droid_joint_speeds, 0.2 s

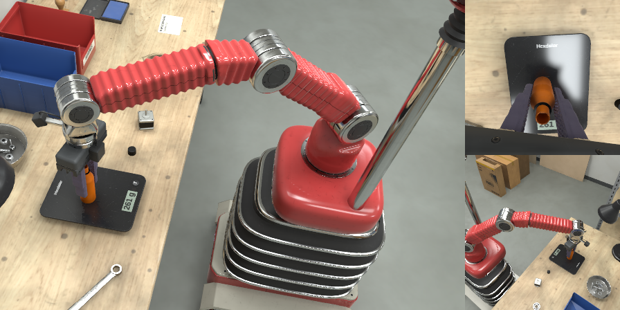R joints -30 46 53 0 81 -138, 642 363 73, 1 0 -100, -20 -98 -1, 35. Camera 357 1009 1039, -3 -65 -76, -98 -13 15

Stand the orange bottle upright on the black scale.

[0.00, 0.00, 0.01, 0.00, 0.00, 0.00, 0.62]
